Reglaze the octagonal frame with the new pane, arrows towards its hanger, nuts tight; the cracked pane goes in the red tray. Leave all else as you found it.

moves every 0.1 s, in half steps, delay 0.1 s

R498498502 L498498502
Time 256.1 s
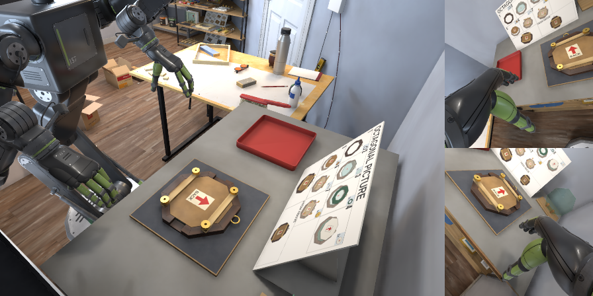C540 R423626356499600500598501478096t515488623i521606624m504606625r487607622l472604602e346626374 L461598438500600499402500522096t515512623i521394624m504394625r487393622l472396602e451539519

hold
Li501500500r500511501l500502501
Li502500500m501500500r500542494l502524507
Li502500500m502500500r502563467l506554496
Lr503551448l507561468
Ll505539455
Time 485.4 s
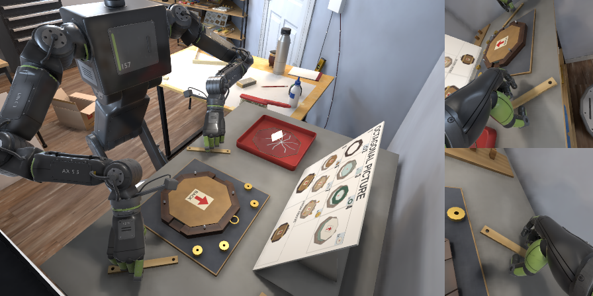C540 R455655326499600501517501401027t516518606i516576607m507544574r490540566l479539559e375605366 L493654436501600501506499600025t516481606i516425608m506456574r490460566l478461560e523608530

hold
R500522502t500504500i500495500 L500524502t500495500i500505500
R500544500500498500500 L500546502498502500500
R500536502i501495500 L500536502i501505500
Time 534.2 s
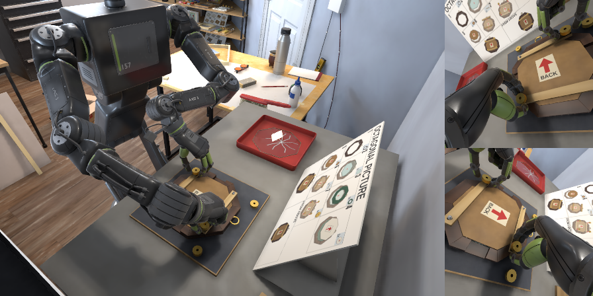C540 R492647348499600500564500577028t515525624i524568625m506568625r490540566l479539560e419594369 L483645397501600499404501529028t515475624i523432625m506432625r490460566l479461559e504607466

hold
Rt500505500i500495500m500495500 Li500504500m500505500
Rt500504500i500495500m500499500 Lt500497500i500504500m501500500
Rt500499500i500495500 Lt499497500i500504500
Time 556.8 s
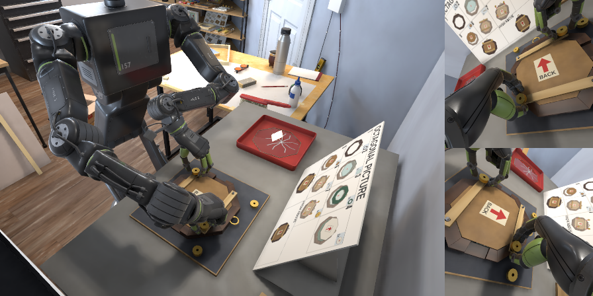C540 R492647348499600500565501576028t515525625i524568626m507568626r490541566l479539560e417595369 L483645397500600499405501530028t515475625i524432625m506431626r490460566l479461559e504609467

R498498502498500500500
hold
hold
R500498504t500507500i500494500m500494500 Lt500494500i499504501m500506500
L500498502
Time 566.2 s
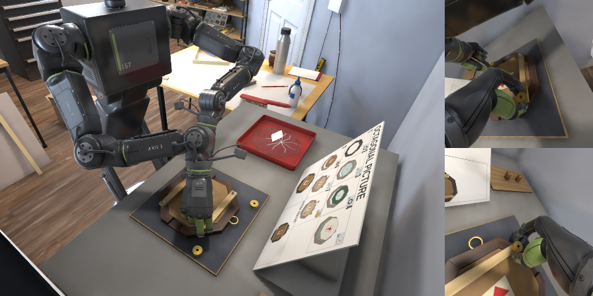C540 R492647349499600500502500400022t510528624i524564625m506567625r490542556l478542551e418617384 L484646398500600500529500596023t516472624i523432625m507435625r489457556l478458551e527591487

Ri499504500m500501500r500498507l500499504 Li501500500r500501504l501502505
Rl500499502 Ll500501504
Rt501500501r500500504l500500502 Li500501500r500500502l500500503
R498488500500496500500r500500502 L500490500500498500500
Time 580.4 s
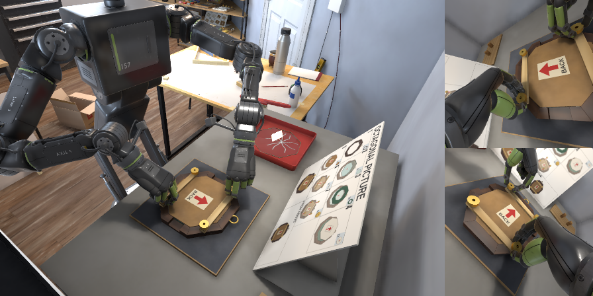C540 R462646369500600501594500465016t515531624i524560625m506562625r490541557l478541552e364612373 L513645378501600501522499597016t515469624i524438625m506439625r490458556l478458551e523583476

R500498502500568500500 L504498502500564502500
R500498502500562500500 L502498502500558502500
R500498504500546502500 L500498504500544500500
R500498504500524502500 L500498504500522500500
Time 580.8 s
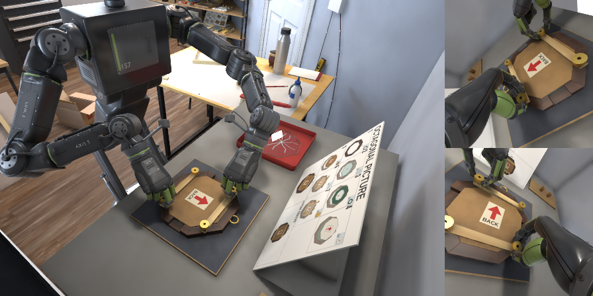C540 R462646369500600500567500426016t515531624i524561625m506563625r490542556l478542551e372620378 L513645378500600500562499578016t515469624i524438625m506439625r490458556l478458551e518587469

hold
hold
R500498504500498502500t501514496i499494498m500493497r500501500 Lt500488496i498509497m500504498
R500498502500494500500t500505499i500498499m500497499 L500496504500496500500t500495499i499503499m500502499
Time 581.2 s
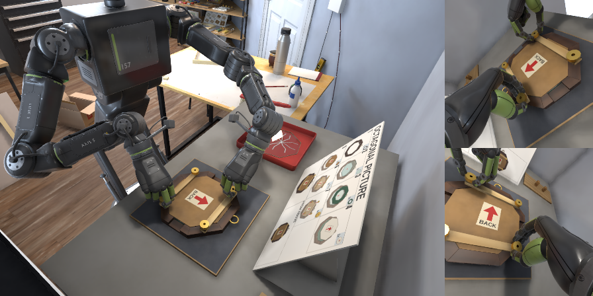C540 R462646369500600500562500422016t515531624i524561625m506563626r490542556l478542551e375622379 L513645378500600501567499574016t515469624i524438625m506439625r490458556l478458551e516587467

R498498502500488500500t500499500i500501500m500501500r500499500 L500496504500488500500t500501500i500499500m500499500
R498496504500480500500t500497500i500503500m500503500r500499500 L499498506500478500500t500503500i500497500m500497500
R498496504500458500500t500496500i500505500m500505500 L499496506500460498500t500504500i500496500m500496500e527490533
R498496502500436500500t499495500i500506500m500505500r500498502l500499501 L498494504500440498500
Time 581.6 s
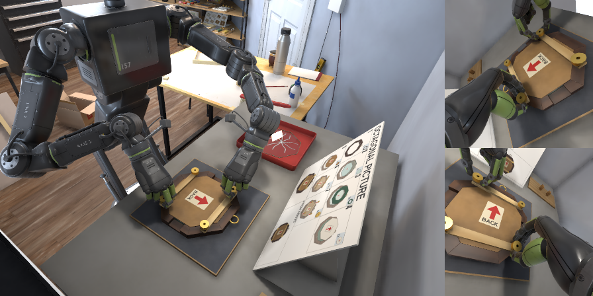C540 R462646369499600501572501430021t516528624i524564625m506565626r490542556l478542551e373621378 L513645378500600501557499582021t515472624i524435626m506436625r490458556l478458551e518587469

R498494502500426500500t500497500i500504500r500499506l501498505 L498492504500432500500m500498500
R498492502500426500500t500499500m500501500r500499506l500499504 L496494504500430502500i500499500m500498500r500501501l500501501
R500494502500426498500l500499503e481450470 L498498504500430502500i500499500r500501504l500501504
R502498502500426498500r500500502l501498503e488436462 L498498502498432502500r500501504e502492500
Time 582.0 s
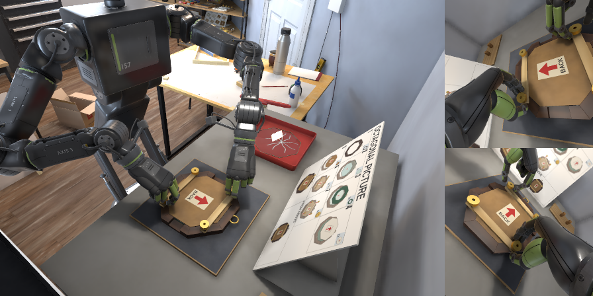C540 R462645369498600500597502477029t515525624i524568625m506569626r490540562l478540555e365612372 L512644378501600501511498599026t515474624i524432626m506433625r490458557l478459552e524582476

R500498500500422498500r500500502l501498503e503428458 L500498502498428500500r500501504l501501504
R500496498500416500500r500500502 L500498502500420500500r500501504l501501503
R500496498502412500500r500500502 L500496502500414500500r500501504l501501503
R500496502502402500500r500500502l500501501 L498496502500406500500t500501500r500500502
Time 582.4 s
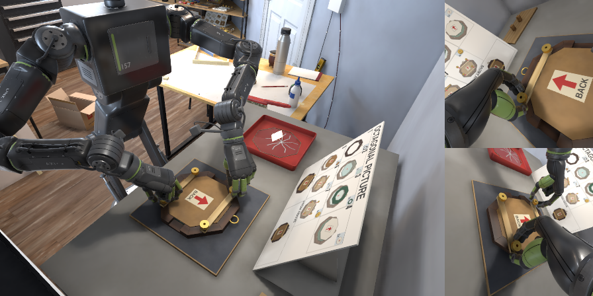C540 R462646368499600499594502535028t515525624i524568625m506569626r490540564l479538558e365600365 L513644378500600501457499590027t515474624i524432626m506432625r490460563l479460557e523581474

R500496502500392500500 L500498502500398498500r500500502l500500502e451510436
R502496504500386500500l500501501 L500498502500392498500m500499500r500500502
R502498504500386500500l500500501 L500498502500392498500
R500500502500390500500 L498500504502396500500e412508422
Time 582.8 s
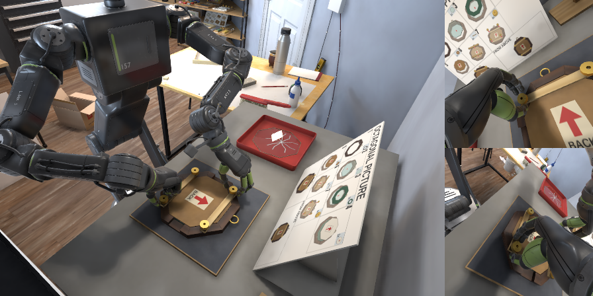C540 R462646368499600500541500591028t515525624i524568625m506569626r490540566l479539559e381600363 L513644378501600500407501536028t515475624i524432626m506432625r490460565l479461559e514584463

R500500502500396502500e598476505 L498502504502402500500
R500498502500428502500 L496502504502432500500
R500498502498468502500 L493500505500470500500
hold
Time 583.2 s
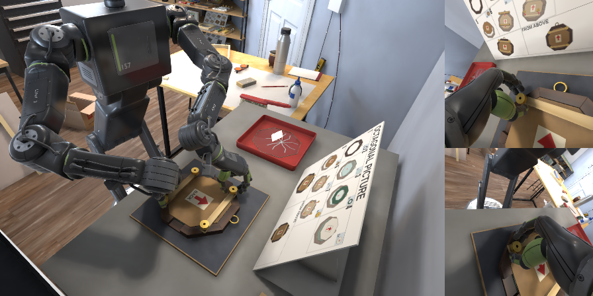C540 R462646368500600501480499598028t515525624i524568625m506569626r490540566l479539559e399597363 L512645378501600500402501479028t515475624i524432626m506431625r490460566l479461559e496585449

hold
hold
hold
L500498504
R500498502
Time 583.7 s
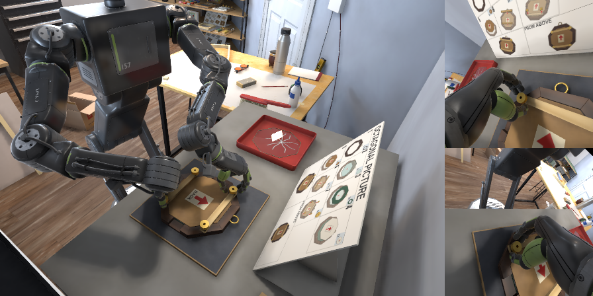C540 R462646368499600500479500598028t515525624i524568625m506569626r490540566l479539559e400597363 L512645378501600500402501478028t515475624i524432626m506431625r490460566l479461559e496585449

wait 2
Rt500505500i500495500m500494500 Lt500496500i500506500m500504500
hold
Rt500505500i500495500m500494500 Lt500496500i500506499m500504500
Rt499500500i500495500m500494500 Lt500496500i499502499m500504500
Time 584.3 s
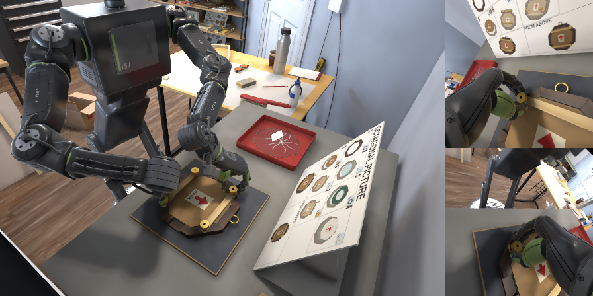C540 R462646368499600500479500598021t515529625i524564625m506564626r490540566l479539559e400597363 L512645378501600500402501478021t515472624i524436626m506435625r490460566l479461559e496585449

Rt500501500i500499500m500498499 Lm500504500
Rt500508498i499497499m500496498r500500499l500500499 Lt500501500i499501500m500504500
Rt501515496i499495498m500494497r500500497l501500498 Lt500498500m500501500
Rt502518494i498492497m500492496l501501497 Lt501491498i499505499m500503499r500500499l500500499
Rr500500497 Lt501484495i499508497m500505497r500500497l500500497
Rt502517495i499491497m499491496r500500497l501500497 Lt502483494i499509497m500507496l501500497
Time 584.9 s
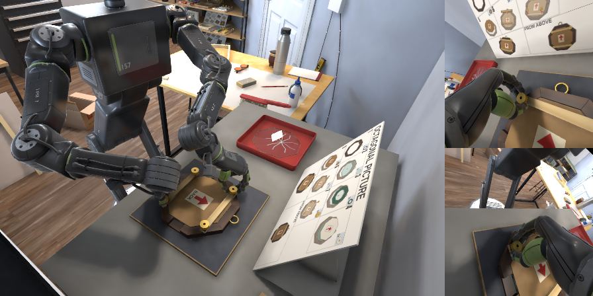C540 R462646368499600500479500598018t515530624i524563625m506563626r490540564l479539558e400597363 L512645378501600500402501478019t515471625i524436626m506437626r490460566l479461559e496585449

R500498504500508500500r500500497l500500498 L500498504500508500500t502483494i499510497m500508496r500500497
R500498504500534500500r500500497l500500498 L502498504500532500500t502484495r500500497l501499498
R500498502500564500500i498492498r500500497l500500498e449506492 L502498502500562500500m499508497l500500498
R500498502500594500500 L502498502500588500500r500500497l500500498
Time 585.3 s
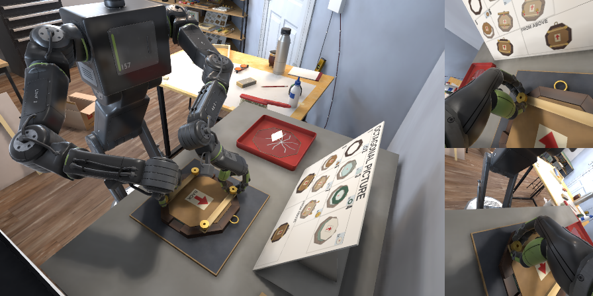C540 R462646368499600500489500599016t515531624i524562625m506562625r490540560l479540554e398598363 L512645378501600501401501488016t515469624i524437625m507438624r490460562l479460556e499586451

R500498502498612498500r500501498l500501498 L502498502500604500500r500500497l500500498e581488571
R500498502498618498500 L500498504500610502500
R500498502500618498500 L500498504500610502500m500506498r500499498l500499498
R502498502500608498500i499491497r499501499l500501499 L500500504500602502500e548488561
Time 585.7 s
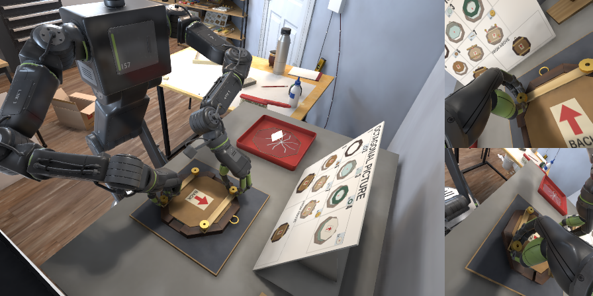C540 R462646368499600499561501579016t515531624i524563625m505562625r491541558l479540552e378599363 L513645378501600501417500556016t515469624i524437625m506439624r491460559l479460553e516584465

R502498502500600498500e438502511 L500500504500596502500e534480544
R502498504500588498500e461528522 L500500504500584502500m500507497r499499499l500499499e521478526
R502498504500578498500m500493497r500501499l500501499e482552532 L500500504500572502500
R502498504500572498500e500570540 L500500504500568502500
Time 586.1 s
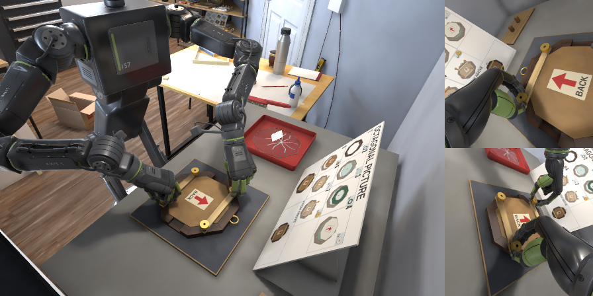C540 R462646368499600500598501517016t515530624i524562625m505561625r490541557l478541551e364601366 L513645378501600501473499596016t515468624i524437625m506438625r490459557l478459552e524580475

R502498502500570500500e513574544 L500500504500566502500r500499499
R502498502500570500500 L502500504500564502500
R502498502500572502500 L500500504500566500500
R502498504500570502500 L500500502500566500500
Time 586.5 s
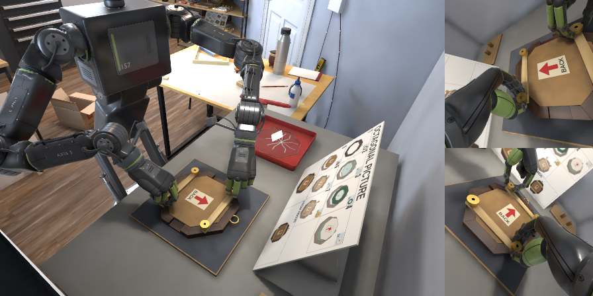C540 R462646368500600500594500466016t515530624i524562625m506561625r490542556l478542551e365614374 L513645378501600501522499597016t515468624i524437625m506438625r490458556l478458551e524582475

R502498504500564500500 L500500502500562500500
R502498504500556500500 L500500504500554500500
R502498504500536502500 L500498504498532500500
L500498504500512500500
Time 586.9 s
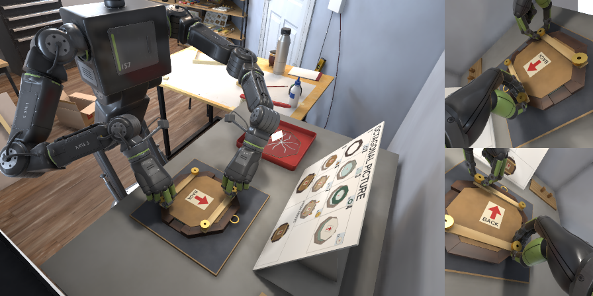C540 R462646368501600501568500427016t515530624i524562625m505561625r490542556l478542551e373622379 L513645378500600501562499578016t515469624i524437625m506439625r490458556l478458551e517586468

hold
hold
Rt502514496i498493498m500494498r500501500 Lt501487496i499508497m500505498r500499500
R500498502500496502500t501505498i499497499m500498499 L498498504500496500500t500495499i499503499m500502499
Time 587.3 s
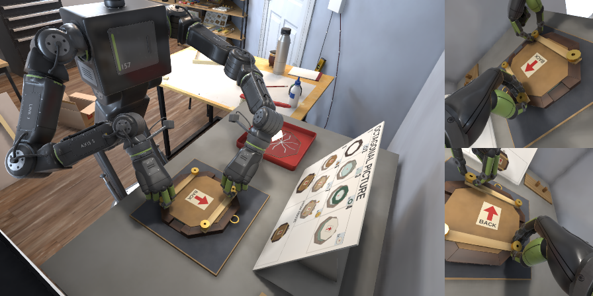C540 R462646368500600500563500423016t515530624i524562625m505561625r490542556l478542551e375623379 L513645378500600501566499575016t515469624i524437625m506439625r490458556l478458551e516586466

R500498504500488500500t500499500i500501500m500501500r500499500 L497498506498488500500t500501500i500499500m500499500r500501500
R498498504500478500500t500497500i501503500m500503500r500499500 L497498506498478500500t500503500i500497500m500497500r500501500
R498496504500458500500t500496500i501505500m500505500 L497496506500460500500t501504500i500495500m500496500e525488529
R498494502500438500500i500504500 L500494504500442500500t501503500
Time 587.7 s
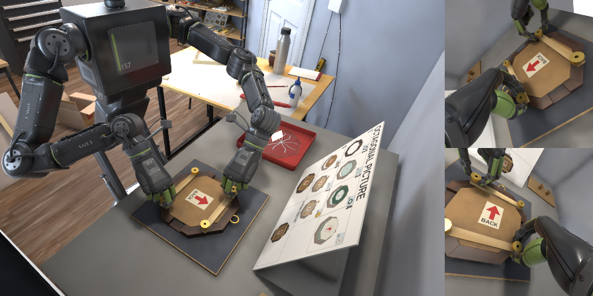C540 R462646368500600500570501429020t515528624i524564625m505563625r490542556l478542551e373621378 L513645379500600501559499580020t514471624i524435625m506437625r490458556l478458551e518586470

R498494502500430500500 L500492504500434498500m500498500
R498496502500428500500m500502500r500499502l500499501 L498494504500432500500
R498496502500428500500r500499506l501498505 L498496504498434502500e509496511
R500496500500430500500m501501500r500499505l500498504e491450467 L498498502498434502500
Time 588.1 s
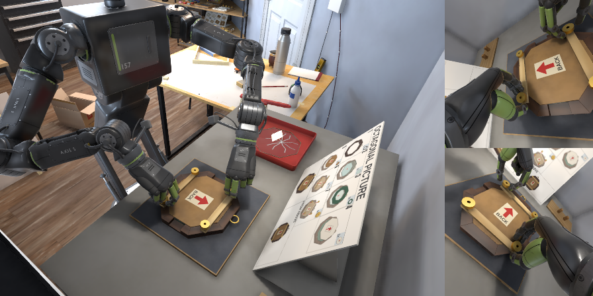C540 R462646369499600500595501470027t515525624i524567625m505567625r490542556l478542551e365613373 L513645379501600501518498598026t515474624i524431625m506433625r490458556l478458551e524580475

R500498502500424500500i499501500l501498506e501432458 L500498502500428500500e493510493
R498498500500416500500r500500502e516438462 L500496502500420500500
R498498500502410500500r500500502l501499504 L498498502500412500500m500499500r500502503l500502504
R500498502502400500500r500500502 L498498500500404498500t500501500r500501506l500501503
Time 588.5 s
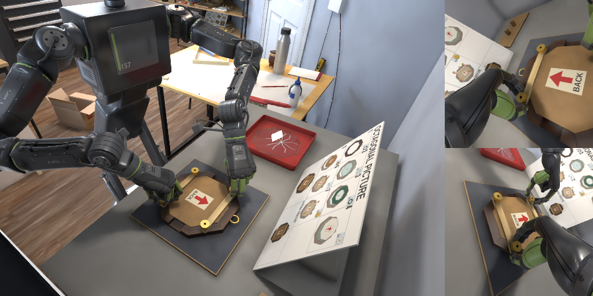C540 R462646368499600499597501526028t515525624i524568625m506568625r490541562l479539557e365601366 L513644379500600501466499594026t515474624i524431625m506433625r490458556l478458551e523582475

R502496502502392500500r500500502 L500498500500398498500e451512436
R502496502500386500500r500500502 L500498502500392500500r500500503l500500502
R500498504500386500500r500500502 L500498504500392500500r500500502
R500500504500388500500 L498498504500396498500r500500502e414508422
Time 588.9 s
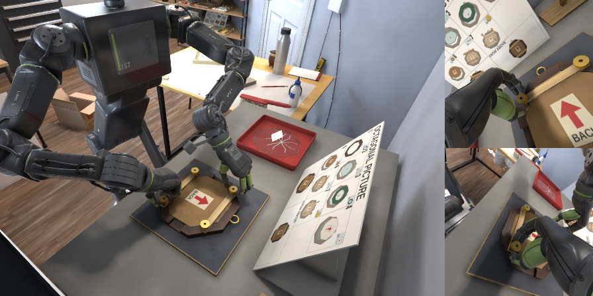C540 R462646368499600500551500586028t515525624i523568625m506568625r490540565l479539559e381601363 L513644378500600500411500546027t515474624i524431625m506432625r490460562l478460555e514585463

R500500504500392500500e600472503 L498502504502400498500r500500502l500500502
R500498502498422502500e570466500 L498500504502426500500r500500502
R498498502498464502500 L495500506502466500500r500500502
Ll501501503
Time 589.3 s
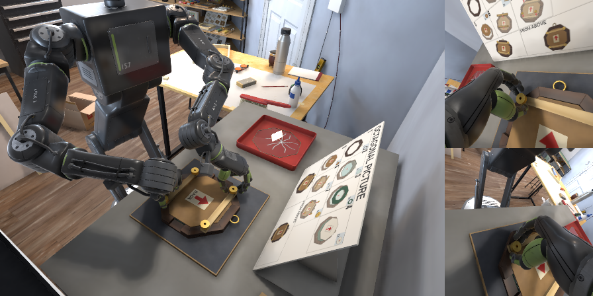C540 R462646368500600501481499598028t515525624i523568625m506568625r490540566l479539559e400596363 L512645378501600500402501481028t515474624i524431625m506432625r490460564l478460557e497586450

L499498506500500500500
Ll501500501
Ll501500500
Rt500505500i500496500m500495500 Lt500496500i500505500m500504500
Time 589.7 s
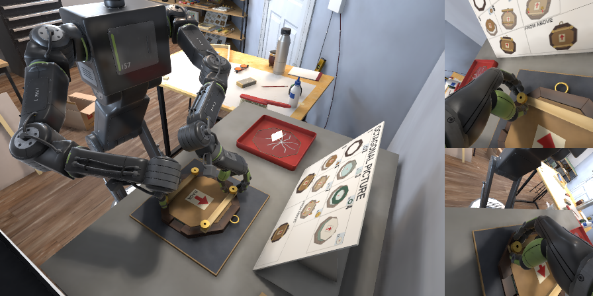C540 R462646368500600500478500597028t515525624i523568625m506568625r490540566l479539559e400596363 L512645379501600500403501477028t515474624i524431625m506432625r490460566l479461560e496586449

hold
Ri500496500m500495500 Lt500496500i500505500m500504500
Rt500504500i500495500m500499500 Lt500496500i500505500m500504500
Rt500499500 Lt500501500i499500500m500504500
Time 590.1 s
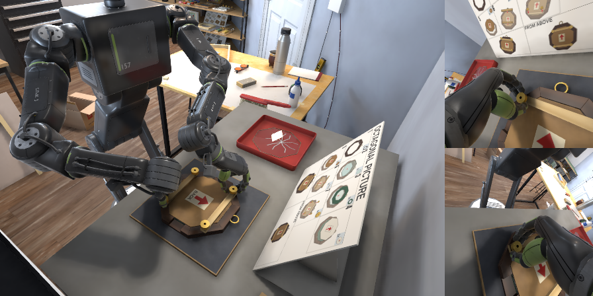C540 R462646368499600500478500598021t515529624i523564625m506564626r490540566l479539559e400596363 L512645378501600501403501477020t515471624i524436625m506436625r490460566l479461559e495586449

Ri500495500 Lt500498499i499502499m500501499
Rt501504499i500499499m500497499 Lt501491497i499505498m500503498r500500498l500500499
Rt501512497i499496498m500494498r500500498l500501498 Lt501484496i499508498m500505498r500500497l500500497
Rt501514497i499495498m500493498r500500497l501500497 Lt501484496i499508498m500507498
Rt501512497l501500497 Li499508498r500500497l501500497
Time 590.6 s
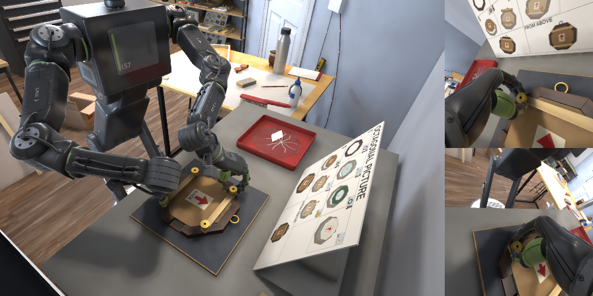C540 R462646368499600500478500598018t515530624i524562625m507563625r490540565l479539558e400596363 L512645378501600501403501477017t515469624i524437625m506437625r490460564l479461557e495586449

R500496502500506500500r500500497l501500497 L502496504500506500500t501485495i499509497m500508497r500500497
R500498502500532500500r500500497 L502498504500530500500l500499498
R502498502500562500500i499494498m499493497l500500498 L502498502500558500500r500500497l500500498
R502498502498592500500t501512497r500500497l500500498 L502498504500586500500t501490497i499506498m499504498l500500498e578494559
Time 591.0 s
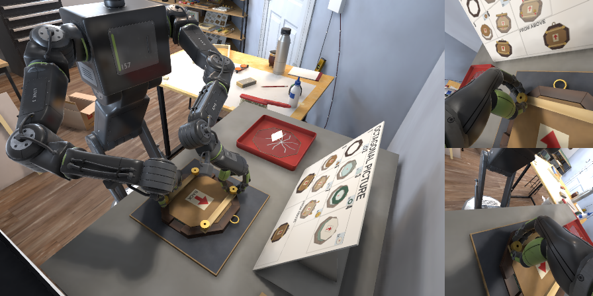C540 R462647368499600500494500600017t515531624i524562625m507564626r490540561l480539555e398596363 L512645378501600501400501492016t515469624i524437625m507438625r490460561l479460555e498586451

R500498502498610500500t501513496i499493498m499492497l500500498 L502498504500604502500t501489497r500499497l500499498
R500498502500618498500t501515496m500492497r500501497l500501498e392502498 L500498504500610502500t501488497l500499498
R500498502500618498500t502516495i498492497 L500498504500608502500t500487496i499508498m500505498
R500498502500608498500r499501498l500501499 L500498504500600502500t501485496i499509498m500506498r499499499l500499499e548488561
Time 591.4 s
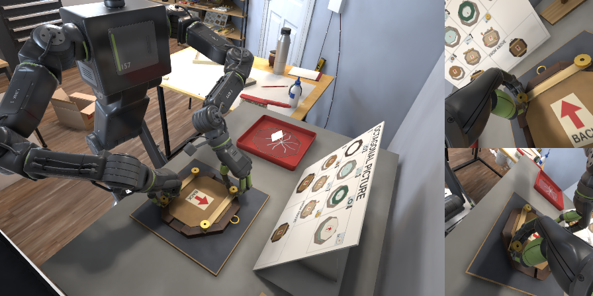C540 R462647368498600500567501574016t515531624i524561625m506563625r491541558l479540552e379598362 L513645378501600501422500562017t516469624i524436625m506438625r491459557l479459552e515585465

R500498504500598498500t502515495r499501499l500501499 L500500504498592502500i498510497r499499499l500499499e535484546
R500498504500588498500e458514516 L500500504500584502500t500486496e523478529
R502498504500578498500e477544526 L500500504500576502500i498511497m500507497r500499499
R502498504500572500500r500501499l500501499e494564534 L500500502500568502500
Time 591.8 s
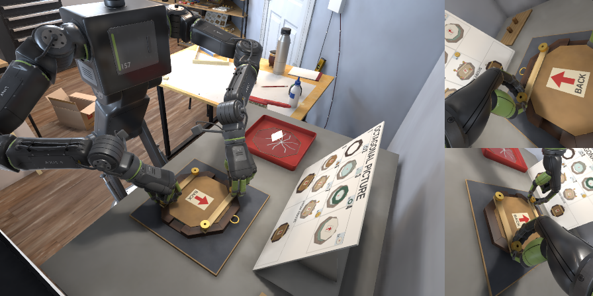C540 R462647368499600500599501513016t514531624i524561625m506562625r490542557l478541551e364598364 L513645378501600501477499597016t516468624i523436625m506438625r490458556l478458551e524581475

R502498504500570500500e508574541 L500500502500566502500
R500498502500572500500e520572542 L500500504500566502500
R500498502500572500500 L500500504500566500500
R502498502500570502500 L500500504500566500500
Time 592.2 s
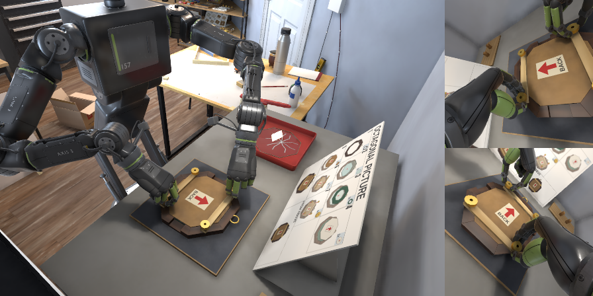C540 R462647368500600501592500462016t514531624i524561625m506562625r490542556l478542551e364612372 L513645378500600501525499597016t515468624i524436626m506438625r490458556l478458551e524582475

R502498504500566502500 L500500504500562500500
R500498504500560502500 L500500504498556500500
R500498504500540500500 L500500504498538500500
R500498504498516502500i499493499r500501500 L498498504500516500500
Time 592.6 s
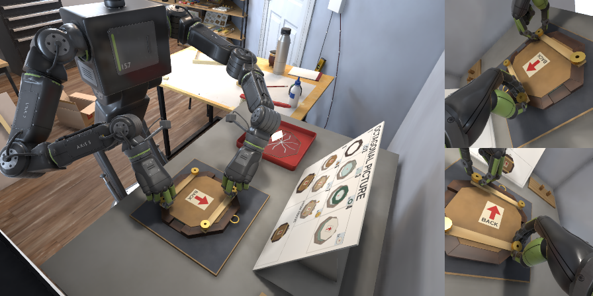C540 R462646368500600501566500425016t514531624i524561625m506562625r490542556l478542551e372620377 L513645378500600501563499577016t515469624i524437626m506438625r490458556l478458551e518586469

Rt503511497i499496499m500495498
Ri499495499
Rm500494497 L500500504
hold
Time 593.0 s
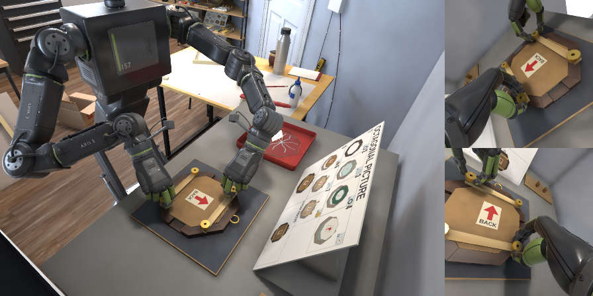C540 R462646368499600500564500423016t514531624i524561625m506563625r490543556l478542551e374621378 L513645378500600501566499575016t515469624i524437626m506438625r490458556l478458551e516587467

hold
R502498504
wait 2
Rt502508498i499496499m500496498 L500498504t501490497i499506498m500504499
R500496504500496500500t500502500i500499500m500499500 L500498504500496500500t500498500i500501500m500501500
R500496504500488500500t500498500i500502500m500501500 L497498506500488500500t500501500i500498500m500498500
R498496504500478500500t500496500i500504500m500503500 L497498506500478498500t500503500i500496500m500496500
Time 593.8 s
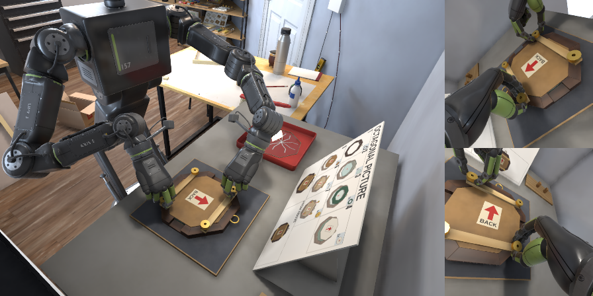C540 R462646368499600500566500424018t514530624i524562626m506564625r490543556l478542551e374621378 L513645378500600501564499577018t515470624i524437626m506438625r490458556l478458551e516587467

R498496504500458500500t500496500i500504500m500504500 L498496504500460498500t500504500i500496500m500496500e523490531
R498494502500440500500i500503500 L500494504498442498500
R498494502500430500500t500499500i500503500r500499501l500500501 L500492504498434500500i500498500r500501501l500501501
R498496500500428500500r500497503l500499504 L498496504500432502500m500499500r500502503
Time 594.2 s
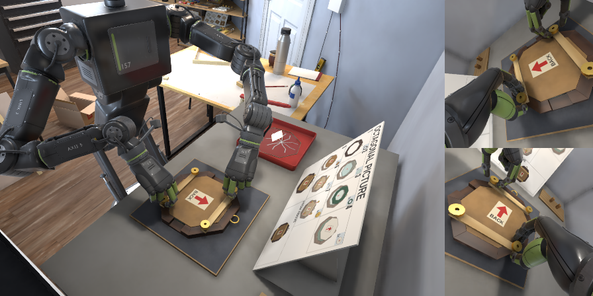C540 R462646369499600500587501451026t514526624i524566625m506568625r490543556l478542551e368616375 L513645379501600501536498593026t514474624i524432626m506433625r490458556l478458551e522584473

R500496500502428500500t501499500r500497504l501497504e481452472 L498496502500432502500e511488511
R500496502502428498500t501499500r500499506l500499504e490440463 L498496502500432500500l500500502e502506504
R500496502500424498500r500500504e501430458 L500498502500428500500r500500502
R498498500500416500500r500500503l500500502 L500498502498420500500m500499500l501501505
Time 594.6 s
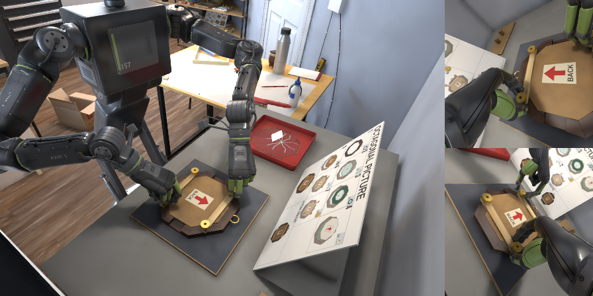C540 R462646369499600500600501503028t515526624i524568626m506568625r490540561l478540555e364606368 L513645379500600501486499599027t514474624i524432626m506433625r490460559l478459553e524582477

R498496498500410500500r500500502 L500496502498414498500t501500500r500499504l501501503
R500498502502400500500r500500502l501500502 L498496500500406500500r500500504l500500503
R500498502500392500500r500500502 L500498500500398500500l500500502e451510436
R502498502500386500500r500500502l500500502 L500498502500394498500r500500502
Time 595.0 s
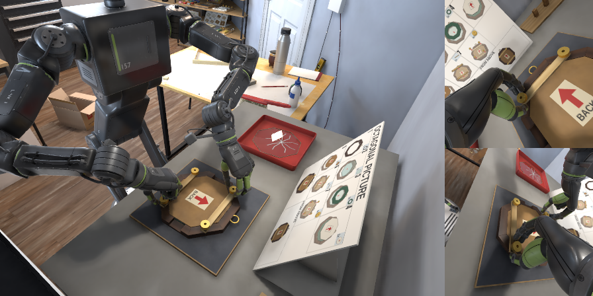C540 R462646368499600500575501566028t515525624i524568626m506568625r490540564l478540557e371600364 L512644378500600500429500570028t515474624i524431626m506432625r490459563l478460557e520584471

R502498502500386500500 L500496502500392498500r500500502
R500498502500392500500 L498500504502396500500r500500502l500500501
R500500504500398502500e596478504 L498502504502404500500e405502425
R498500502498422502500l501499501 L497502506502428500500
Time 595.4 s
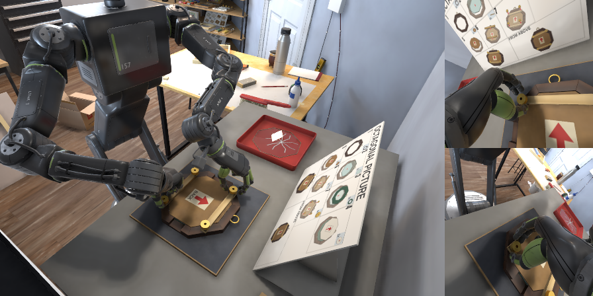C540 R462646368500600501504499600028t515525624i524568626m506568625r490540566l478540559e392599363 L513645378500600500400500501028t515474624i524431626m506432625r490460566l478460558e505587456

R498498502498462502500 L497500506500464500500l501501501
R498498502498490502500
R500498504
hold
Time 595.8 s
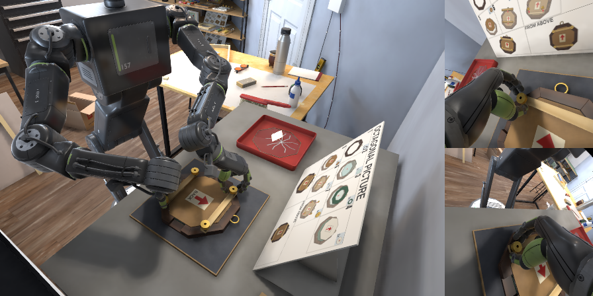C540 R462646368499600500477500597028t515525624i524568626m506568625r490540566l479539560e401597363 L512645378500600500403500477028t515474624i524431626m506432625r490460566l479461560e496586449

hold
Rt500504500i500494500m500495500 Lt500495500i500506500m500504500
hold
Rt500504500i500494500m500495500 Lt500495500i500506500m500504500
Rt500499500i499494500m500495500 Lt499500500i500506500m500504500
